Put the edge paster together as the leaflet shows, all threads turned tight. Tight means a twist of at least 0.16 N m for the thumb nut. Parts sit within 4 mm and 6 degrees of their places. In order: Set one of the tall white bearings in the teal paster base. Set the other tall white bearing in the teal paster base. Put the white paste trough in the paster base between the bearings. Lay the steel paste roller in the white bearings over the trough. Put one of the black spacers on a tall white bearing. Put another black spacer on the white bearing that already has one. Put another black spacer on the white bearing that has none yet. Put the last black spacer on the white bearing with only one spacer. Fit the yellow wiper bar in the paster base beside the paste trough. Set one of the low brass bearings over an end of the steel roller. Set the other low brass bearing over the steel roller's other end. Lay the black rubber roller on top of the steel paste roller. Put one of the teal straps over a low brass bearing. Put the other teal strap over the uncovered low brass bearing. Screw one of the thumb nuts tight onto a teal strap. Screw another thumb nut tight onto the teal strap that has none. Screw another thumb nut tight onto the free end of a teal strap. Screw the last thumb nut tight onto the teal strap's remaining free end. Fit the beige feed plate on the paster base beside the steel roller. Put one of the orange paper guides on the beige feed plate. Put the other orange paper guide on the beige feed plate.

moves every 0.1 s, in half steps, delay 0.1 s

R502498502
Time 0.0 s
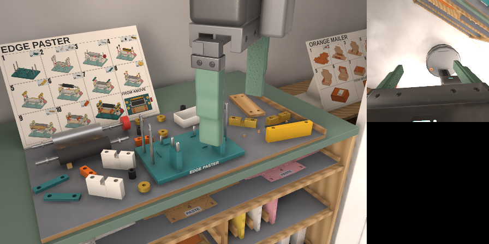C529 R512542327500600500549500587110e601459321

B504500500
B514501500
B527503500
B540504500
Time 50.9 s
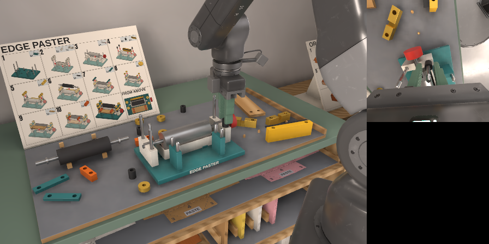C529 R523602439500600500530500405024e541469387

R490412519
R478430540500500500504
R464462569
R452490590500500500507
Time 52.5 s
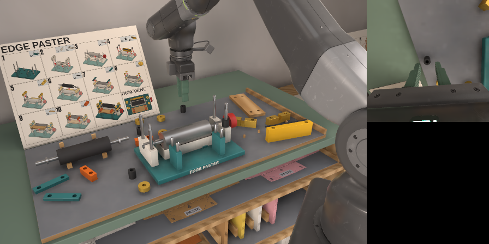C529 R495611491500600500530500405031e523500420

hold
hold
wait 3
R501496496
hold
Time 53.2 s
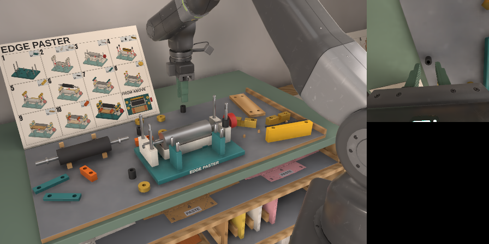C529 R495612491500600500530500405031e523501420

hold
hold
R500510498
R501522496500498500500
R501534496
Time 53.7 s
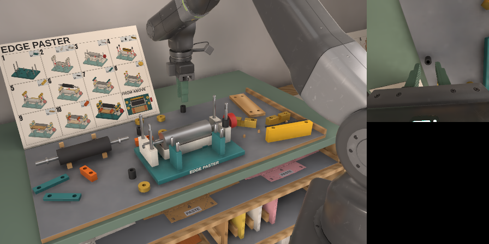C529 R495612491500600500530500405031e523501420

R502538498
R502532498
R500518498
R500504498
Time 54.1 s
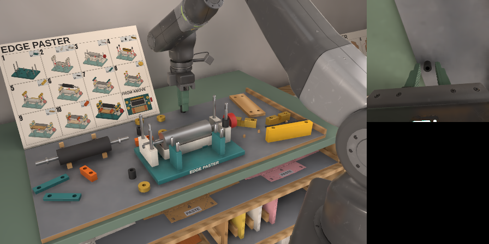C529 R495620491500600500531500405031e521505422

hold
R502498498500500500468
hold
hold
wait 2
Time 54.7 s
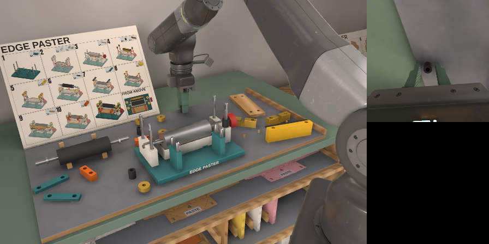C529 R495621491500600500531500405031e521505423

hold
hold
hold
R500482498
R503464495
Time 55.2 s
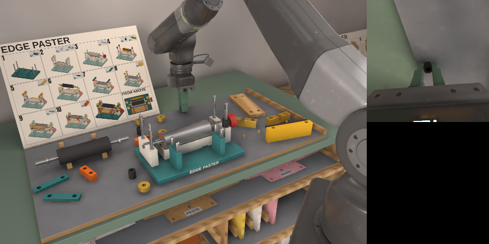C529 R495621491500600500531500405016e521505423

R510442479
R520426461
R532422440
R541426424
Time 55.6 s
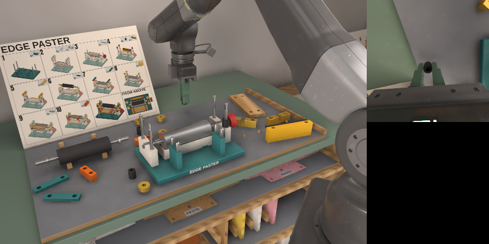C529 R497610487500600500531500405016e524497417

R545432414
R546434412
R548436412
R547436414
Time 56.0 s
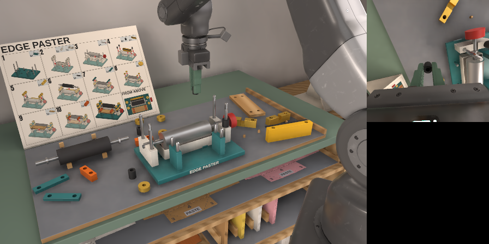C529 R506595470500600500531501405016e533479402

R541444424
R533456437
R523472456
R514484472
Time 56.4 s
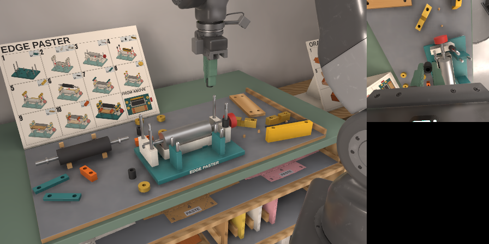C529 R515584454500600500531500405016e543468387

R507494486
hold
hold
R500498498
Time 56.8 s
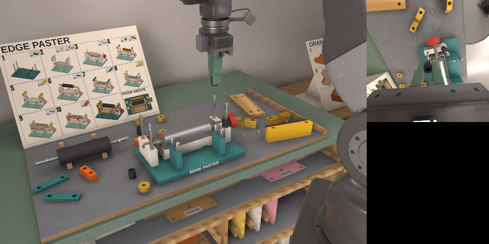C529 R517582451500600500531500405016e545466384

hold
R500506498
R502520498
R502528498
R500526500
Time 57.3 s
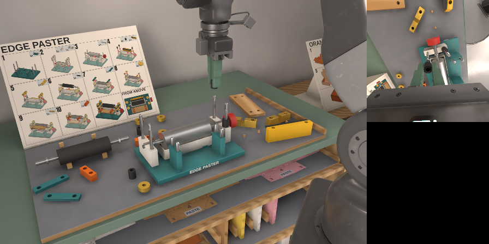C529 R517585451500600500531500405016e544467385

R500518498
R502512498
R502510498
R502512498
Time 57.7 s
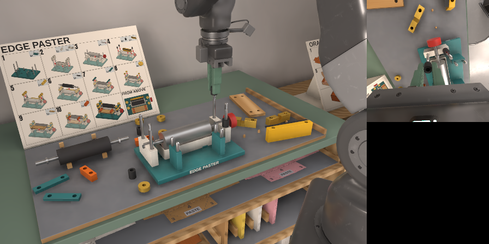C529 R517589451500600500531500405016e543468387

R500514498
R500516498
R502516498
R502510498
